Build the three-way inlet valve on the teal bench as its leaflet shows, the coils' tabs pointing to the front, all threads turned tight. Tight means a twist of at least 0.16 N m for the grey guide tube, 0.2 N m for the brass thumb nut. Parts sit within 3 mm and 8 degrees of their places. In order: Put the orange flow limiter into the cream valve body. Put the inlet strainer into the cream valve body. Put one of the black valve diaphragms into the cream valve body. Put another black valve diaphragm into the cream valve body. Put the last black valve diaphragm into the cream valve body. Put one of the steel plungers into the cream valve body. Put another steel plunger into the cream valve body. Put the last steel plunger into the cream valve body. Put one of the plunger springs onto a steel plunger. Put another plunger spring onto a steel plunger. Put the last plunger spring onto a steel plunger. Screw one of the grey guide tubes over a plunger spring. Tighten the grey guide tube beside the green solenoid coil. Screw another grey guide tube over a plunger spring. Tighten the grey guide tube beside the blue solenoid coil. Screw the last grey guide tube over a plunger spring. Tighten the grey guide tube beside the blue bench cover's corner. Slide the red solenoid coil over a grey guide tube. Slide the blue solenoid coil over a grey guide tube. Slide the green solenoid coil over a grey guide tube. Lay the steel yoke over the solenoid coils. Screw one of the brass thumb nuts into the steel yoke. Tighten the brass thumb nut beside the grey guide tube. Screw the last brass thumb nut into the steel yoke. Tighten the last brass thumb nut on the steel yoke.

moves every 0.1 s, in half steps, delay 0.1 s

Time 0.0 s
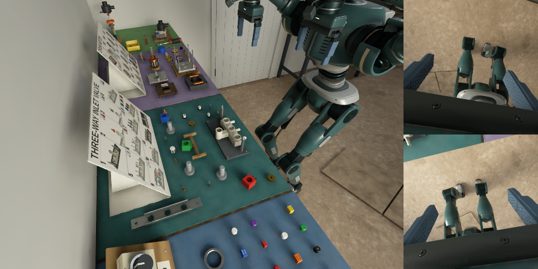C545 R541583469499600500465500594110e547538544 L583578415499600500465500594110e633535360

hold
B502501500
B506505500
B511511500
B517516499
B523521499
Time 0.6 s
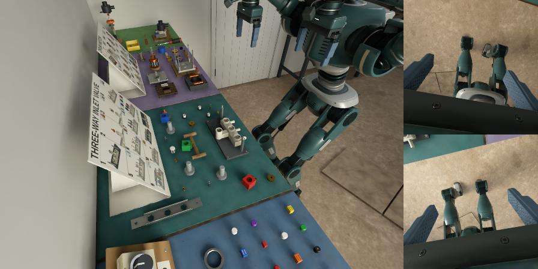C545 R538583465499600500465500594110e544538539 L580578410499600499465500594110e630535355

B527526499
B531530499
B535533499
B538535499
B540537499
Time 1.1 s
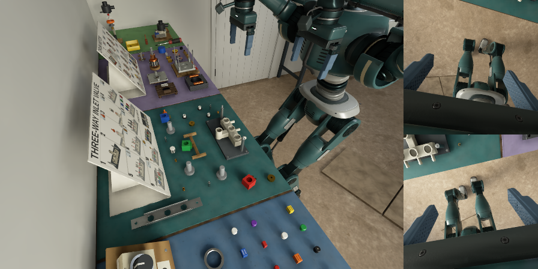C545 R528583444499600500465500594110e534538519 L570578390499600499466500594110e619535334

B541538499
B540538499
B539537499
B539536499
B536534499
